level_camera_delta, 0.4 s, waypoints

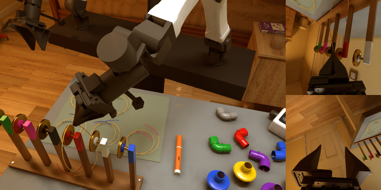R -401 515 791, -15 72 -68, 78 -34 -53, 75. L -144 420 342, -80 48 -35, 50 24 -83, 0. Camera 1399, 0 70 72, 100 0 0

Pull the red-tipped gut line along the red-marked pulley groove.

R500500500 L501507501502500499501
